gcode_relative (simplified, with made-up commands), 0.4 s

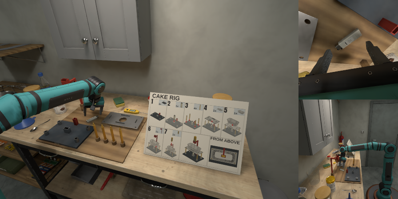R 651 -100 60, 14 35 -93, -53 82 23, 82. Base. Camera -114 -593 611, 86 14 -49, 14 -99 -5

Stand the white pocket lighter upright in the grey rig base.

G91 G1 X4.5 Y-0.7 Z1.1 A-1.8 B10.2 C-13.3 S74.4
